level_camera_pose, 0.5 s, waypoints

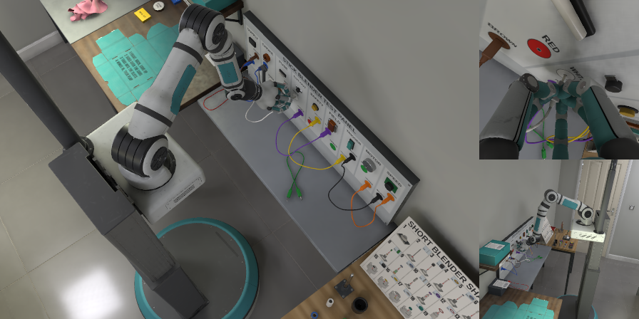R 72 1483 1001, 74 65 20, 37 -13 -92, 7, tips 0 -10 141, 6 -2 139, 5 8 140, -4 13 142, -11 -9 142. Base. Camera 1692, -6 89 45, 100 7 0
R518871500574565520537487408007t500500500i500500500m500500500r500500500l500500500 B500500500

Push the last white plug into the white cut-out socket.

R519871501574565520537487408024t500523480i471509469m481472467r515464462l534522461
